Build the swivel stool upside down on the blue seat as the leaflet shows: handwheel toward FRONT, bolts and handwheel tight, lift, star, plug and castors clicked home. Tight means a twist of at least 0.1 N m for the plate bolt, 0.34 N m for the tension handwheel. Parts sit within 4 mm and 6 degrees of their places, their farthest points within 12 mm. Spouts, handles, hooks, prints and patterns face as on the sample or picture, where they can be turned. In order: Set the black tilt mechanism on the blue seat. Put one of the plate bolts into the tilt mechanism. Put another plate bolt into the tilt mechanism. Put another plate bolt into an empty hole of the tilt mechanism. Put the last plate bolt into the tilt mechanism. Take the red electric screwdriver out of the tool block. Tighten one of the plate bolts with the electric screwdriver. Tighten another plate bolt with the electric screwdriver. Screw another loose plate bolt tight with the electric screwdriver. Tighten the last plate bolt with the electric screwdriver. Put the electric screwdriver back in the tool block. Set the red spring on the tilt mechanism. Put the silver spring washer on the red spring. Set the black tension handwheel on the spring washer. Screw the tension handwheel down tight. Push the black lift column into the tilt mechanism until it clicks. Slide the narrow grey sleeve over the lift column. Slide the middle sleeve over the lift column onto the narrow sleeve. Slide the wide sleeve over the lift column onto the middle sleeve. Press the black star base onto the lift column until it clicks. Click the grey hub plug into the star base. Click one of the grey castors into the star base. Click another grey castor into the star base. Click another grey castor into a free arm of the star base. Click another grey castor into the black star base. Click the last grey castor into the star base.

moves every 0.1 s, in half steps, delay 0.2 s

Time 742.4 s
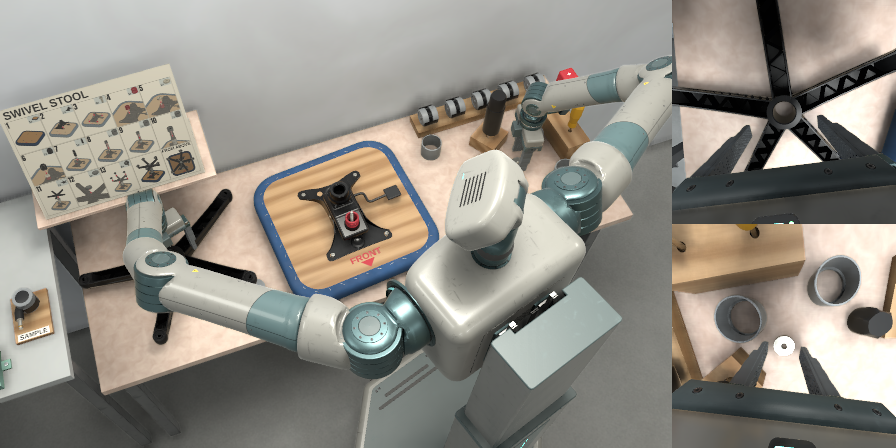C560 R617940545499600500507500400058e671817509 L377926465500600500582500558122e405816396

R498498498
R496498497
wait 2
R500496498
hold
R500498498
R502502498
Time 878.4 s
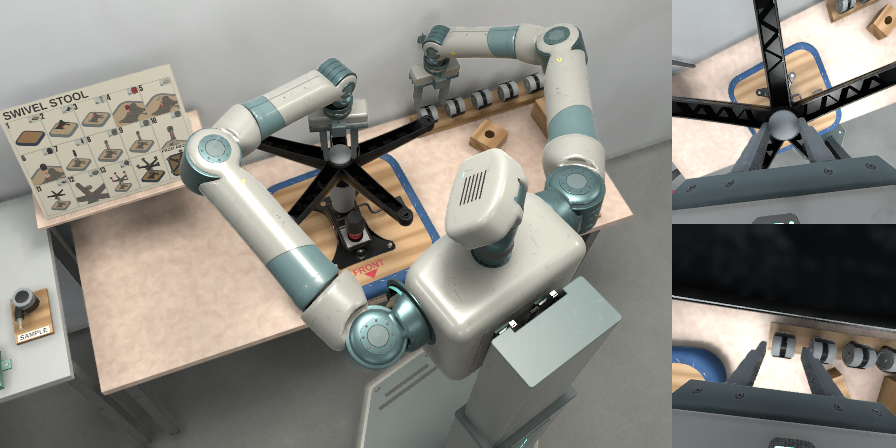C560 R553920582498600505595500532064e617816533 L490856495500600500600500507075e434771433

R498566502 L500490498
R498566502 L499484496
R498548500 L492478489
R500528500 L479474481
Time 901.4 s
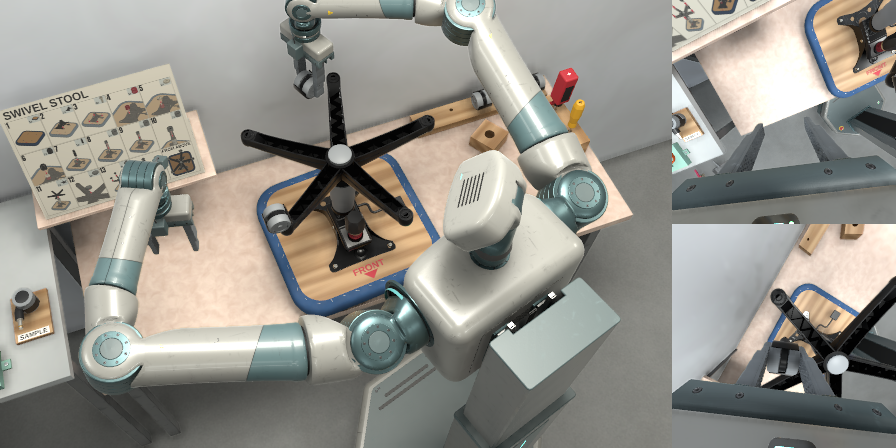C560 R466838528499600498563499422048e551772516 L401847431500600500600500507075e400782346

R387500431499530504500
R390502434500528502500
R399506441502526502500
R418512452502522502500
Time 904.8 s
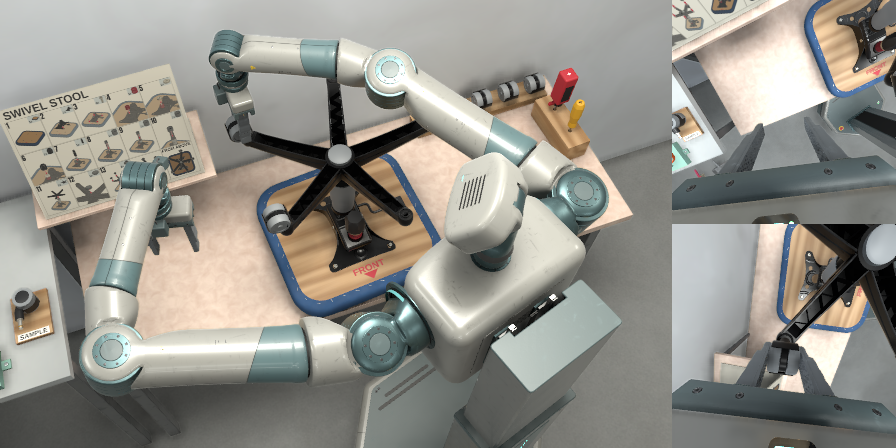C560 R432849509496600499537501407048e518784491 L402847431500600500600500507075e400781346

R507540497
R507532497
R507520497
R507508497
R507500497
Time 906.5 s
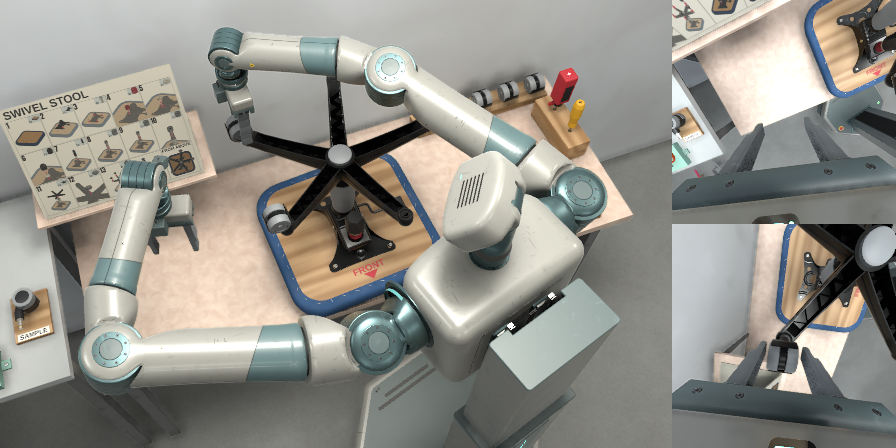C560 R432846509496600498537500407064e519782490 L401847431500600500600500507075e400781346

R514428502502498500500
R529438510502494500500
R549456521500488500500
R579480538500482500500
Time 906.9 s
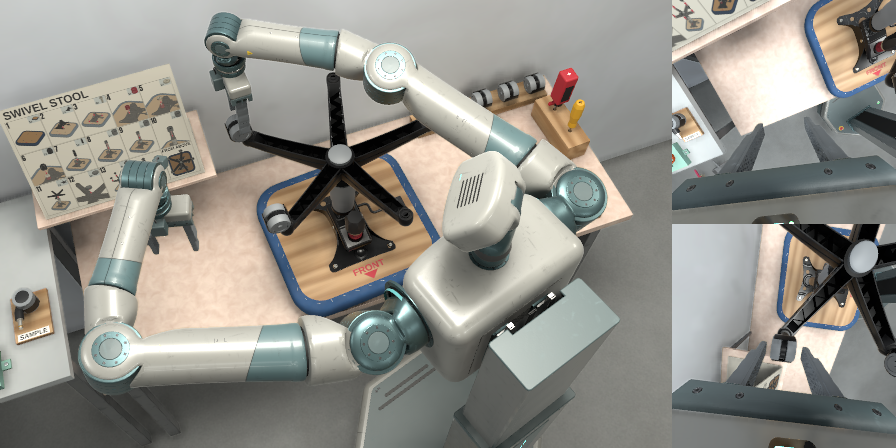C560 R434834509496600499538501407064e519776489 L401847431500600500600500507075e400781346

R602502549500478498500e594476590
R617516557500474498500
R625522561500472498500
R625526561500470498500
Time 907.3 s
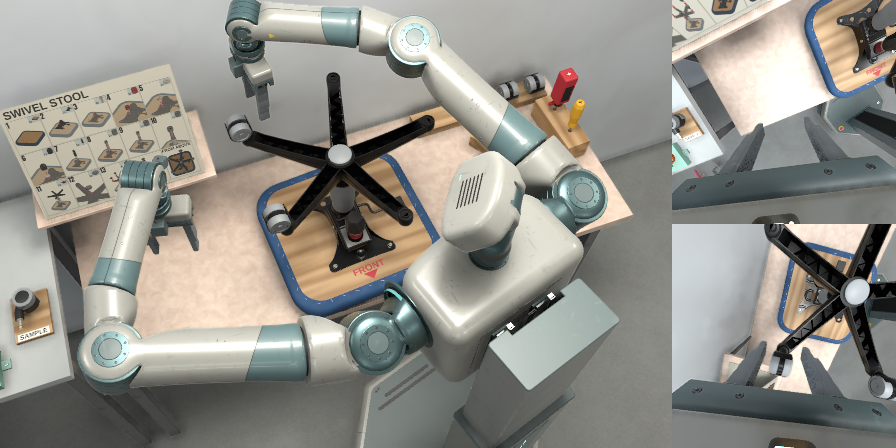C560 R449833518497600500549501413064e536771504 L401847432500600500600500507075e400781346

R627526561500470498500
R624528562498470498500
R626528563501470496500
R626528563501470496500
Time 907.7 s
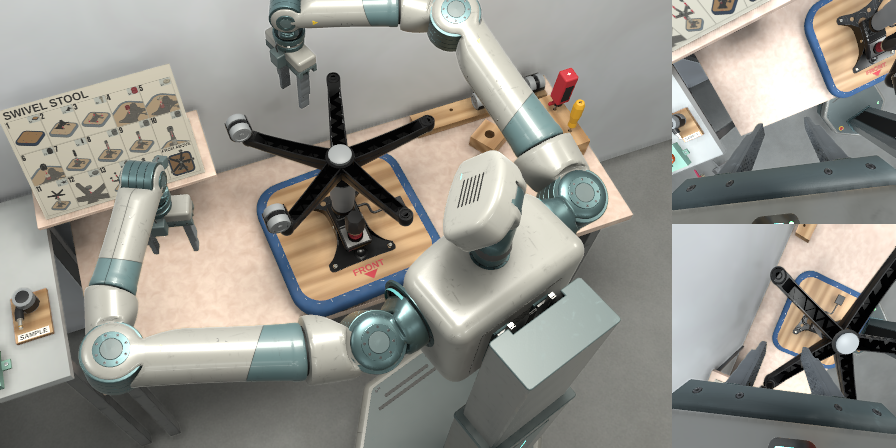C560 R470838528497600500564501423064e557772519 L401847431500600500600500507075e400782346

R626526563501470496500e605516542
R626526563500470498500e604518537
R624528562500470498500e603520531
R622536562502470498500e601526527
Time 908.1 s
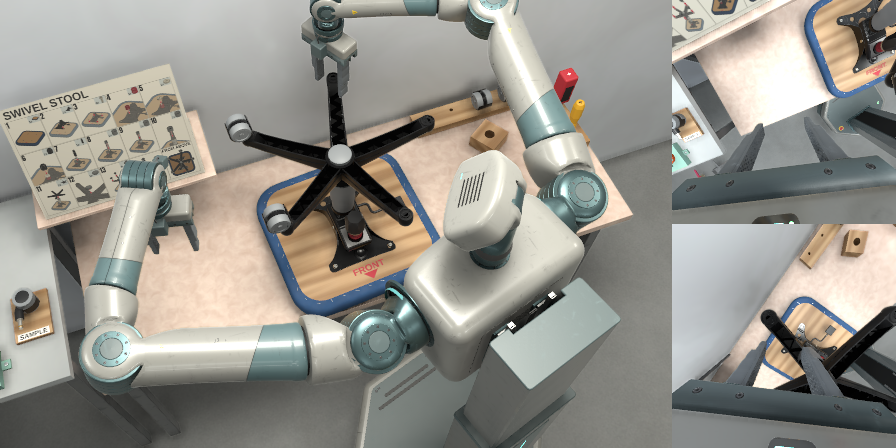C560 R491843540499600500577501436064e577774527 L401847431500600500600500507075e400782346

R619546560502472498500e596532522
R613556559502472498500e592536517
R609566554500470498500
R605574554500470498500
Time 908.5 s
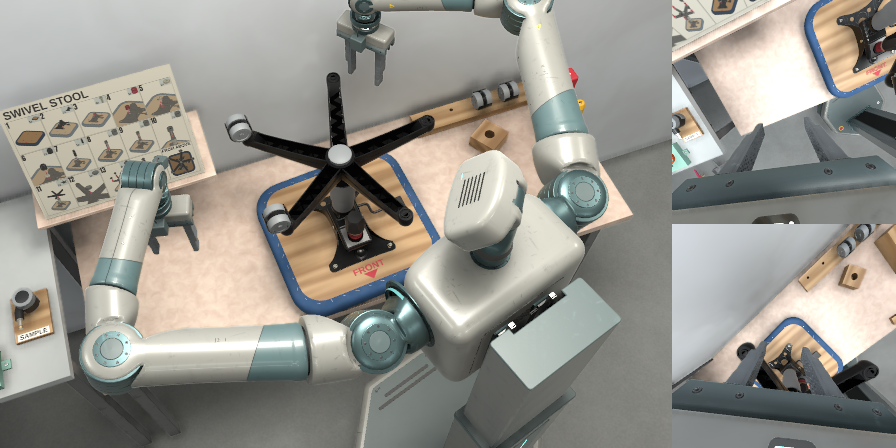C560 R511851551499600501587501450064e595779531 L401847431500600500600500507075e400782346

R604580551502470498500
R603580553502470498500
R603580553502470498500
R603580553502472498500
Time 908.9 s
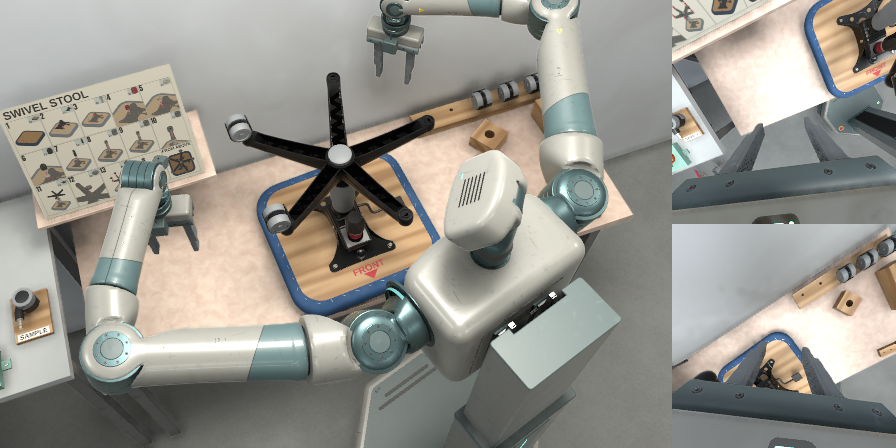C560 R529864560500600502595501467064e610787533 L401847431500600500600500507075e400782346

R604580551502472500500e565540495
R604580551504470501500
R602580551504470501500
R601580553504470499500
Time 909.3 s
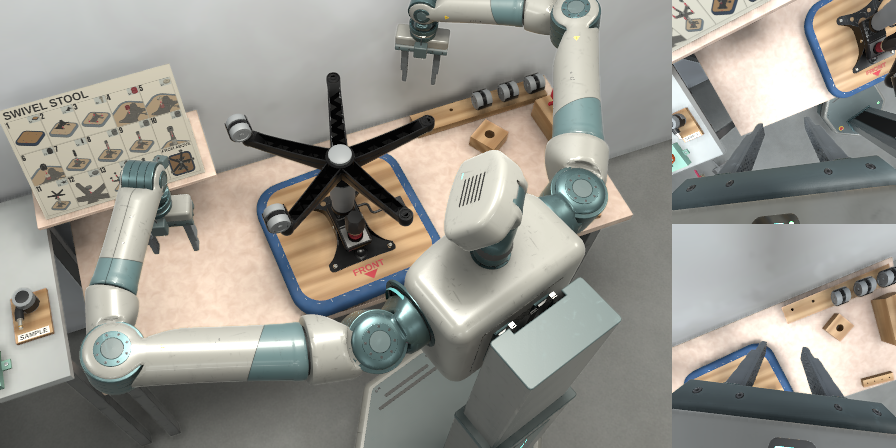C560 R547878570500600503599501485064e623794532 L401847431500600500600500507075e400782346

R601580553502470498500
R601580553502470500500
R602580551502470500500
R602580551504472501500
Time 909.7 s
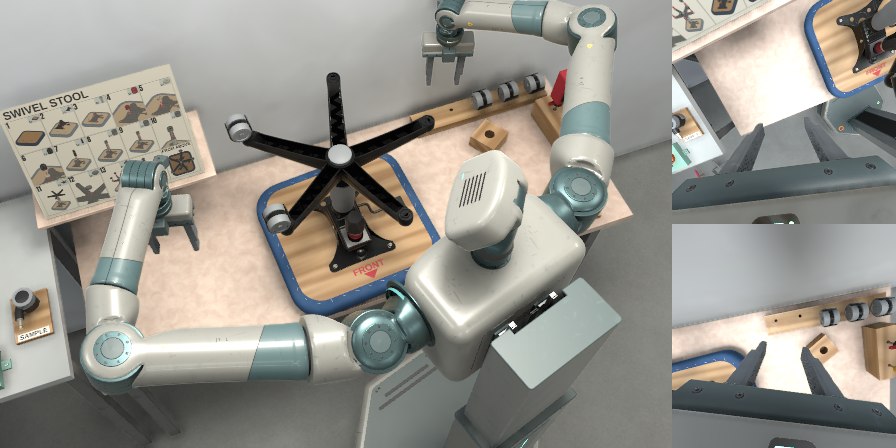C560 R566895580499600504600501505064e633802530 L401847431500600500600500507075e400782346

R602580551504472501500e523534491
R600578551504472501500e517534492
R592576548504472501500e509538495
R579568542504476501500
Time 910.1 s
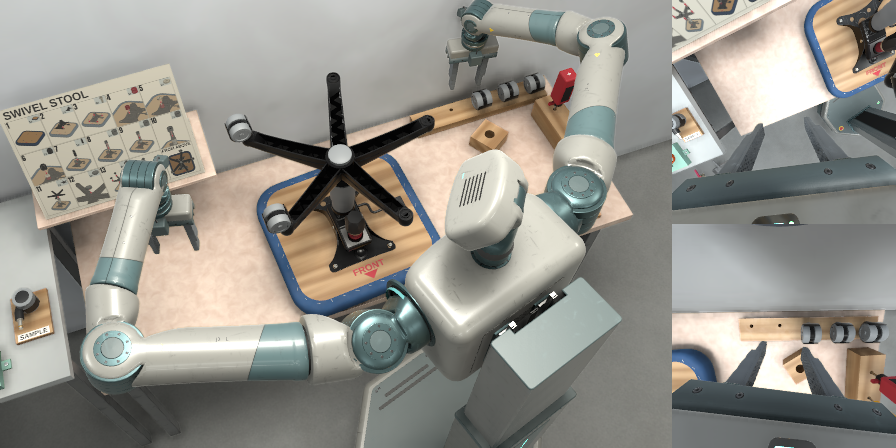C560 R582907588498600505598501520064e638808528 L402847432500600500600500507075e400781346

R562558531502482500500
R540540520502488498500
R519524509
hold
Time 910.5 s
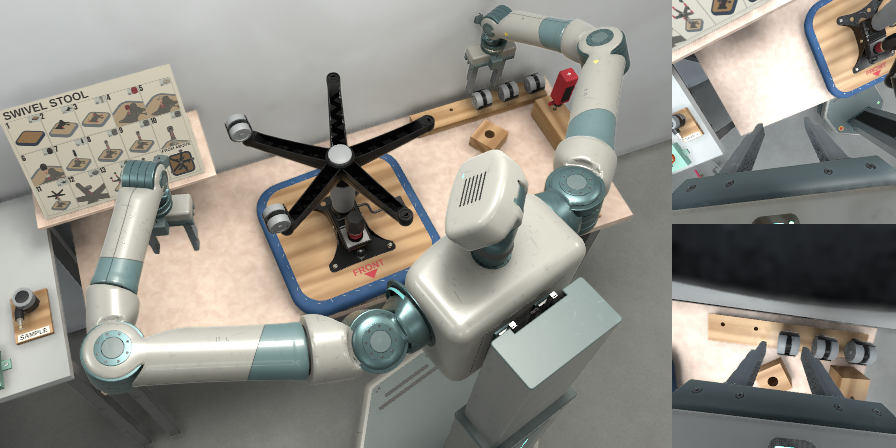C560 R593918595497600505595501532064e639815527 L402847432500600500600500507075e400782346

R502502498
hold
hold
hold
hold
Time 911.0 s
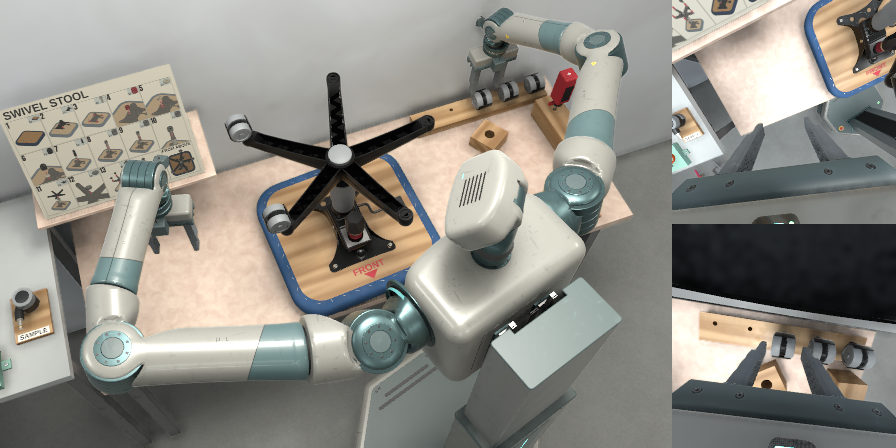C560 R594920595498600506594500533064e639815527 L402847432500600500600500507075e400782346

R496498499
R494496499
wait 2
R500498498
hold
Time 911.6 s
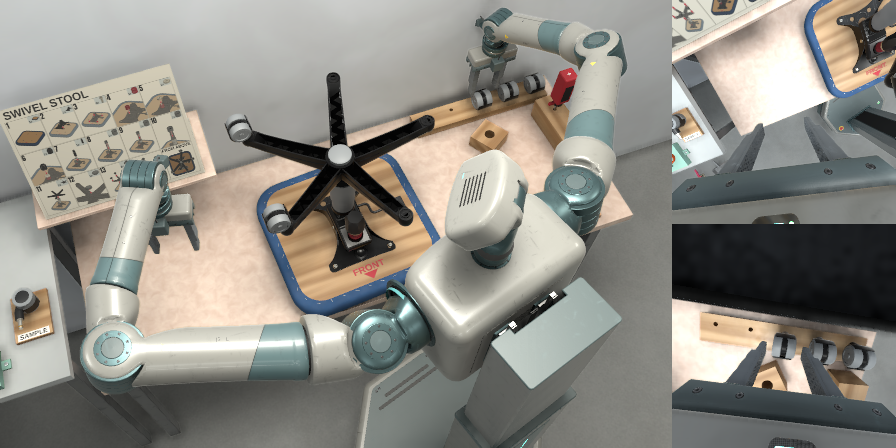C560 R593920595498600506594500533064e638815528 L401847432500600500600500507075e400782346

hold
R500502498
R500506498
R502524500500502502500
R502546502
R502562502
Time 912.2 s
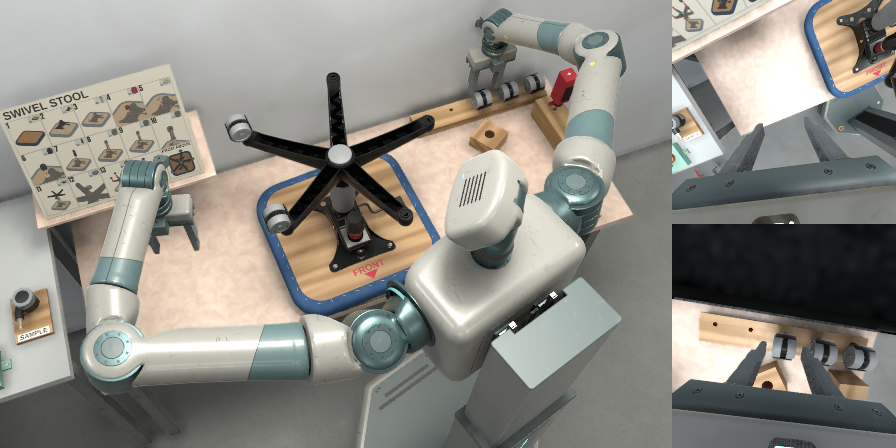C560 R593921596498600506595500533064e638816528 L402847431500600500600500507075e400782346

R500568500
R500556500
R500538500
R500518500
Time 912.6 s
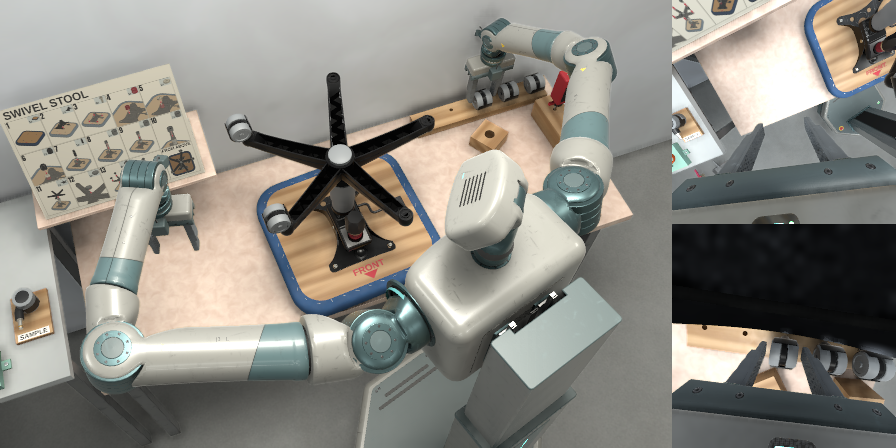C560 R593933596497600505595501532064e633823528 L401847432500600500600500507075e400782346

hold
hold
R500498498500500500460
R500498498500500500460
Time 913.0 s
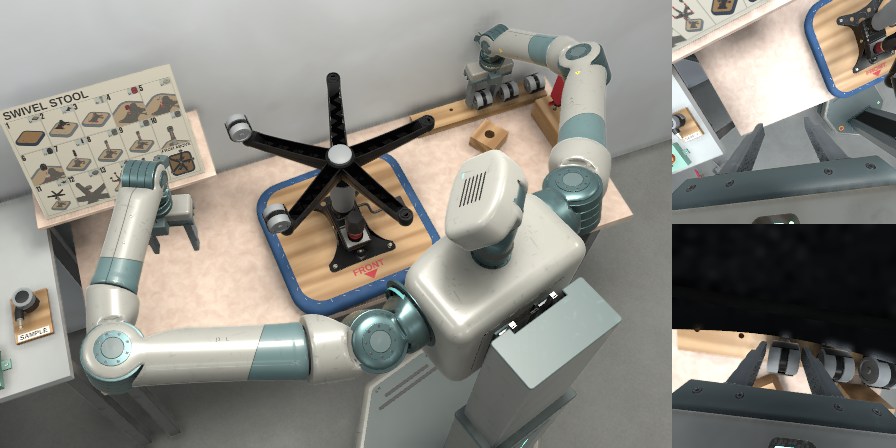C560 R593935596497600506595501532064e632825528 L402847431500600500600500507075e400782346

R500498498500500500460
R500498498502500500490
R500498498502500500490
R500498498500500500490
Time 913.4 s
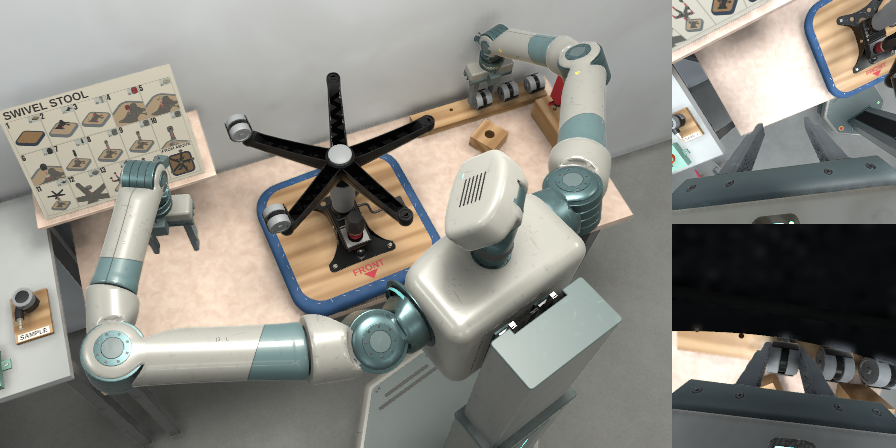C560 R593935596497600506595501532048e632825528 L401847432500600500600500507075e400782346

hold
hold
hold
hold
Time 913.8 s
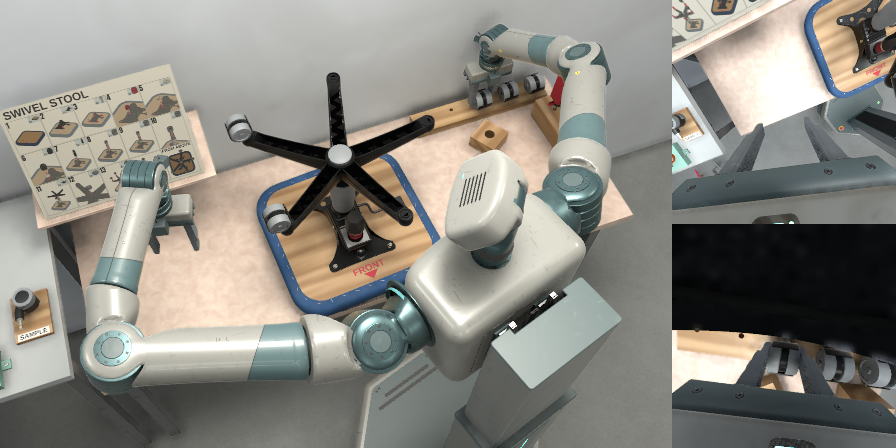C560 R593935596497600506595501532048e632825528 L402847432500600500600500507075e400782346

hold
R500492498
R500486498
R503474496
R503462496
R503450494
R501440494
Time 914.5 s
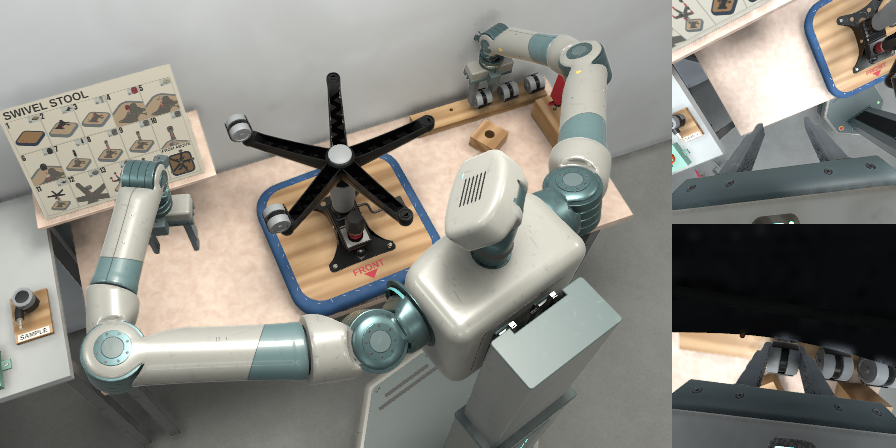C560 R593933596497600506595501532048e634823528 L401847432500600500600500507075e400782346

R498434488500504500500
R493428479500506500500
R487422462500512500500e533450495
R477416446498518500500
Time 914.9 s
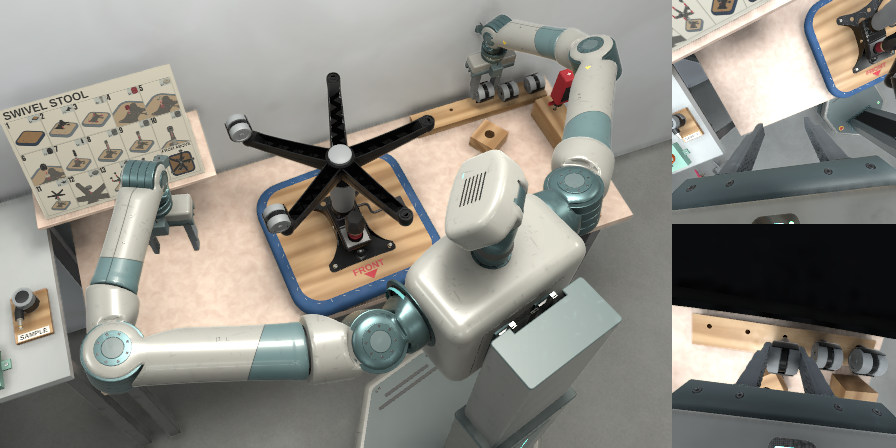C560 R593923595497600506595501531048e639817527 L402847432500600500600500507075e400782346

R470408429498524500500
R463404418498528500500
R460402411498530500500
R460400411496530499500
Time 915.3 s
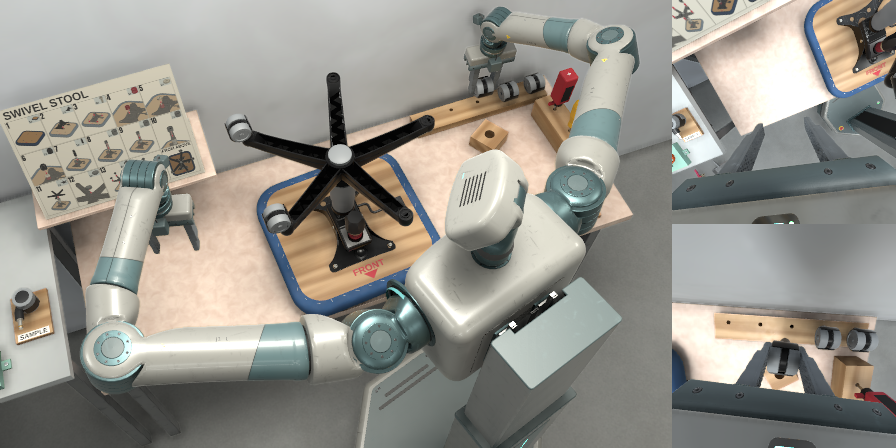C560 R589909586498600506598500520048e647807525 L402847432500600500600500507075e400782346

R460400411496530499500
R458400411496530499500
R458402411498532500500e507460495
R458400411498532502500
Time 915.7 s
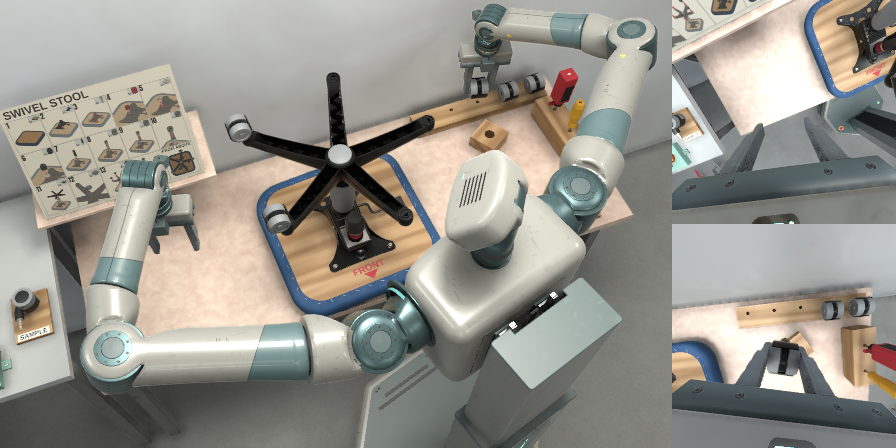C560 R581890569500600506600500500048e652801522 L402847432500600500600500507075e400782346

R459400409496530501500
R459400409496530501500
R458402411496530499500
R458402411496532499500
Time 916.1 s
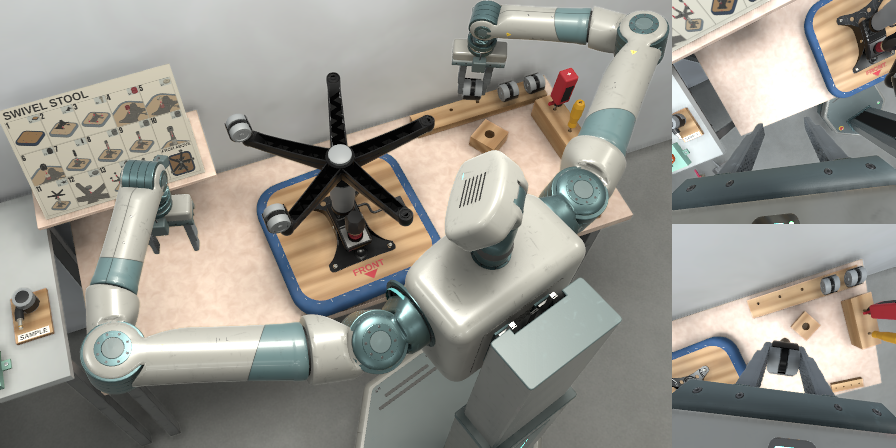C560 R575875556500600505599501484048e654795521 L401847431500600500600500507075e400782346

R456400411496532499500
R457400409498532500500e468452510
R457404407498530502500e462448509
R455410405498530502500e458442508
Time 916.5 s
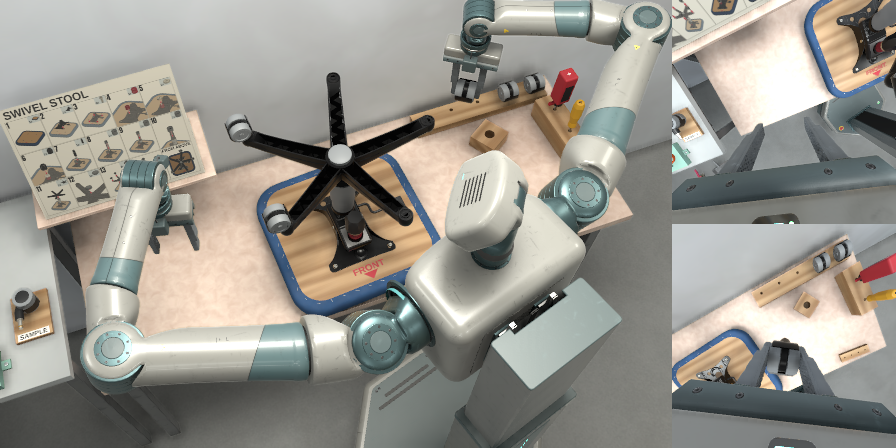C560 R568858541501600504594501465048e650788522 L401847432500600500600500507075e400782346

R452422398496530501500
R449434392496530499500
R446452385496530499500
R443466381498532502500
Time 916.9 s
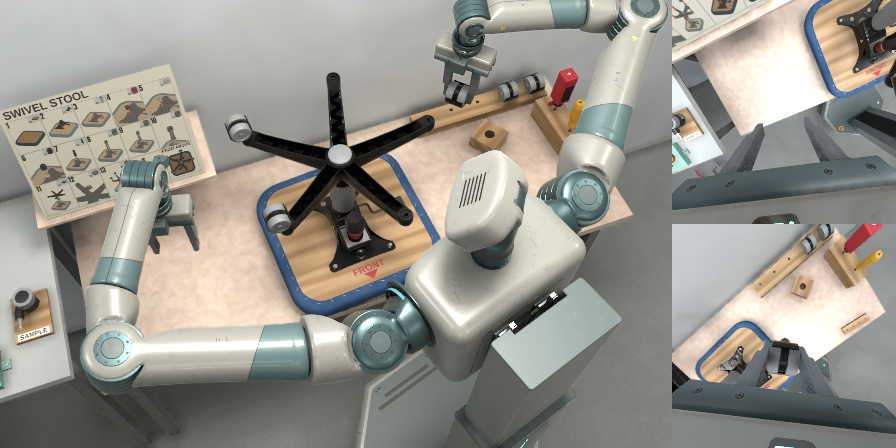C560 R560843524501600504586501449048e643778523 L401847431500600500600500507075e400782346

R441482376498532502500e415452514
R441490374498532502500e406448511
R441496374496530501500e394446507
R439500374496530501500e387446502
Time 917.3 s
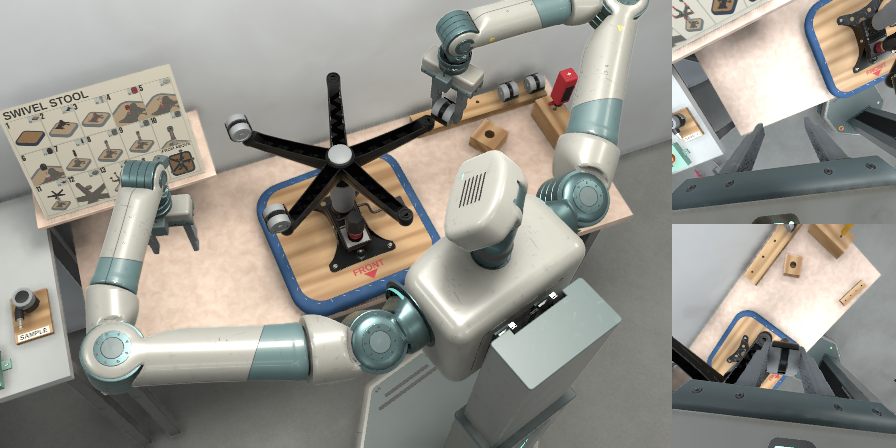C560 R550838504501600503575501433048e629769526 L401847431500600500600500507075e400782346

R439500374495530503500e378448494
R440502372495530503500e370448487
R440500372497530504500e364446478
R442502372498530502500e359446469
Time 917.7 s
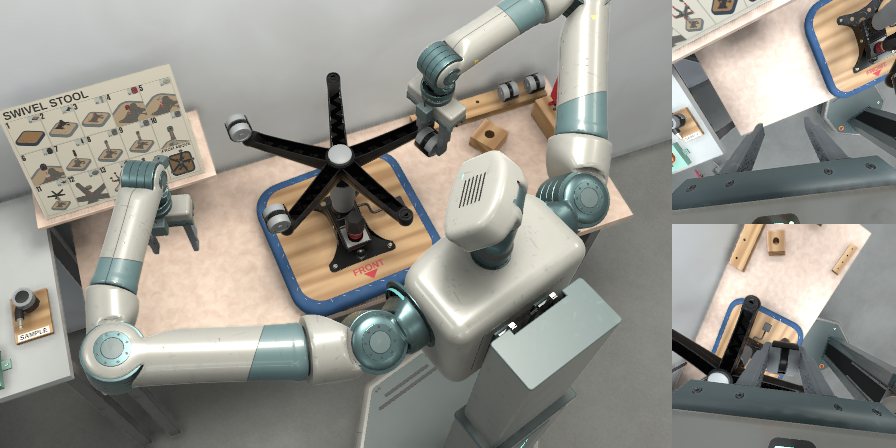C560 R540838483501600502561501421048e608759525 L401847431500600500600500507075e400782346

R443504377498530502500e362452462
R448506387496528501500e373460457
R457510409496522501500
R469512433498516502500
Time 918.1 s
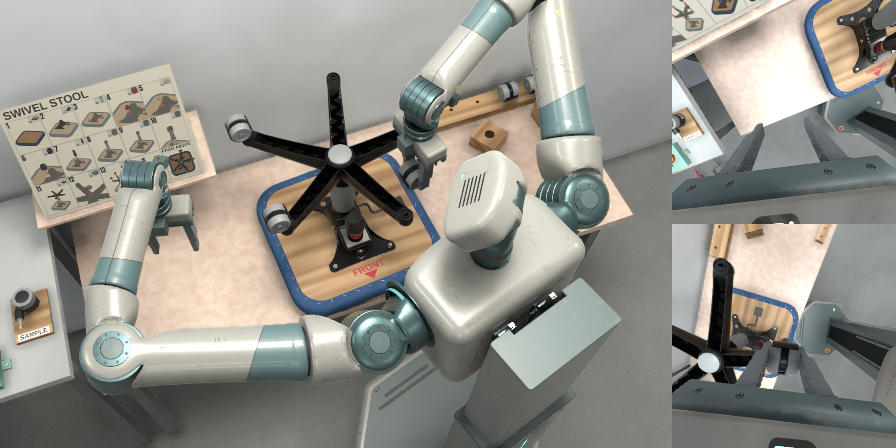C560 R530839462501600502546501411048e584749518 L401847431500600500600500507075e400782346

R484512459498510502500
R493510479
hold
hold
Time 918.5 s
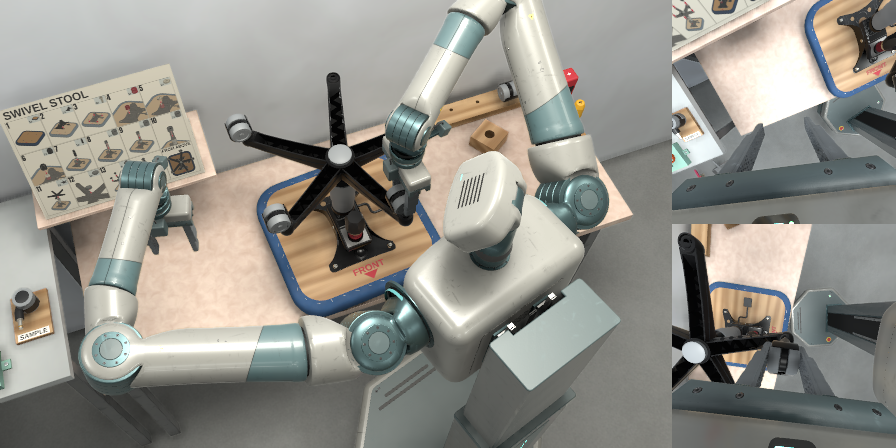C560 R524841451501600501537501407048e574747514 L401847431500600500600500507075e400781346

R502500498500500502500
hold
hold
hold
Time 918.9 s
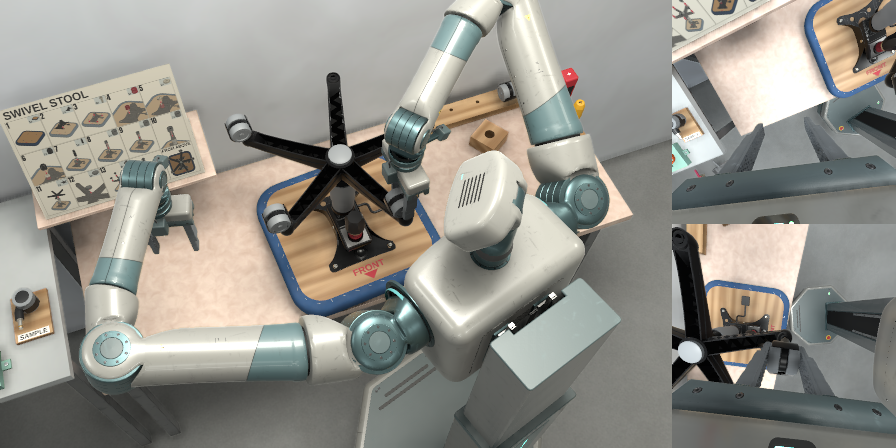C560 R524842451500600500537500407048e573747514 L401847431500600500600500507075e400782346

hold
hold
R504498501
R506498501
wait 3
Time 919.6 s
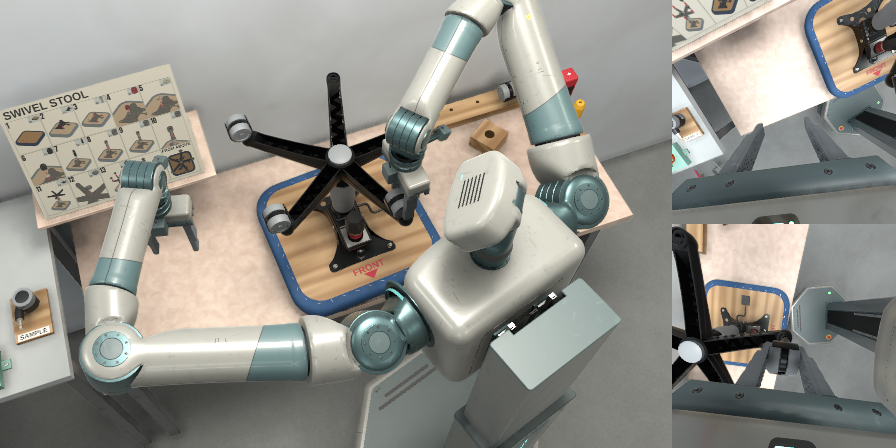C560 R524842451500600500537500407048e574748514 L401847431500600500600500507075e400782346

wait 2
R502500500
R502502500
R502506498
R502514498
R502522498
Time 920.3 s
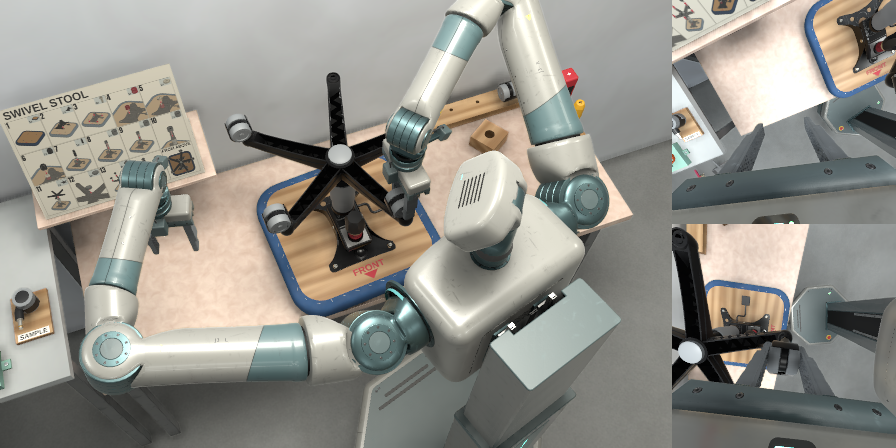C560 R524842451500600500537500407048e573748514 L401847431500600500600500507075e400782346

R502528498
R504530499
R504532499
R504532499
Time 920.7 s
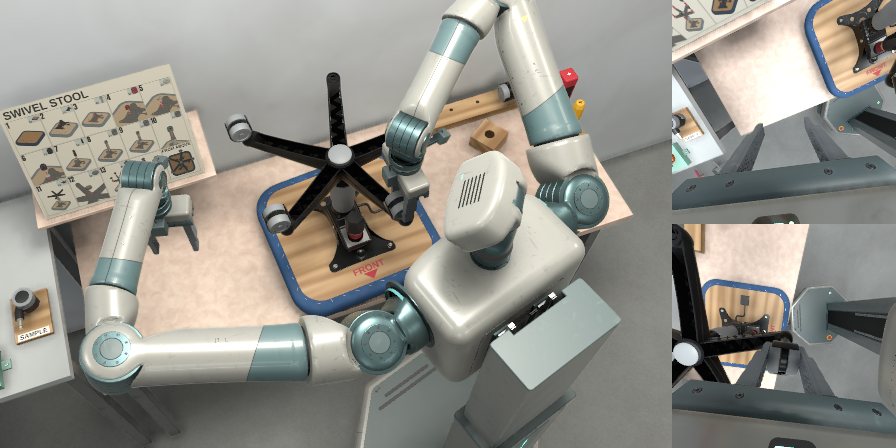C560 R524846451500600500537500407048e571751515 L401847431500600500600500507075e400782346

R502528500
R502532500e487522506
R504532501498500500500e491520507
hold
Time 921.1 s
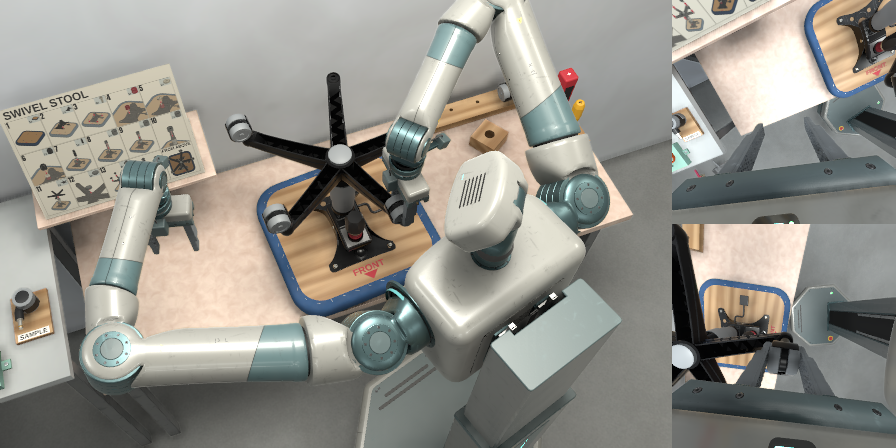C560 R524849451500600501537501407048e570752515 L402847431500600500600500507075e400781346

hold
hold
hold
R504522499
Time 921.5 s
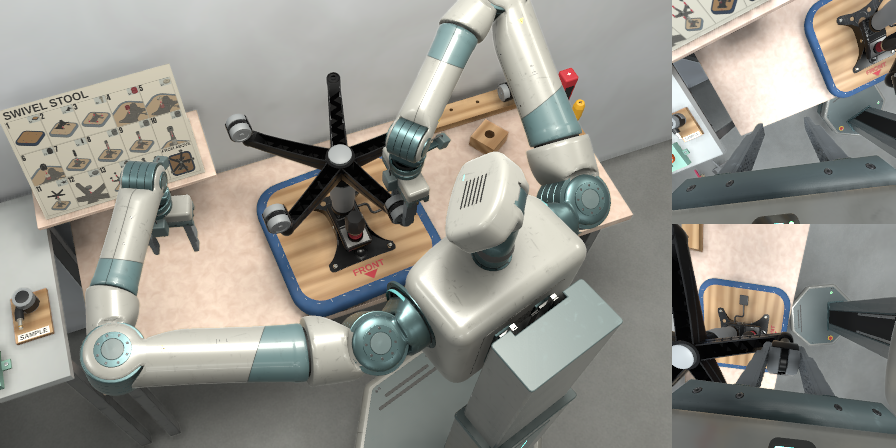C560 R524849451500600501537501407048e570751515 L401847431500600500600500507075e400782346

R504514499
R504504499
R504496499
R504494499
hold
